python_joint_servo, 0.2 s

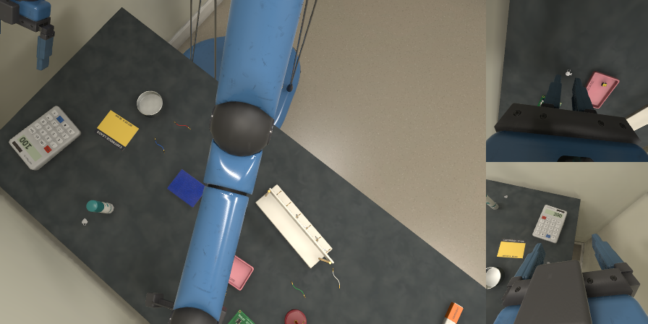R joints -17 -4 123 0 -73 -17, 531 -76 174, 69 21 -69, 48 -85 21, 94. L joints 37 41 45 0 -85 80, 545 571 42, 1 0 -100, -89 -45 -1, 24. Torso joints 757. Base. Camera 392 502 832, -12 -15 -98, -78 63 0
right.servo_j([-0.300, -0.061, 2.139, 0.001, -1.273, -0.303])
right.gripper.move(0.094)
left.servo_j([0.654, 0.722, 0.783, 0.006, -1.491, 1.388])
left.gripper.move(0.024)
torso.move(0.757)
base.move(0.000, 0.000, 0.000)

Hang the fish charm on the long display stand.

left.servo_j([0.652, 0.733, 0.746, 0.002, -1.477, 1.375])
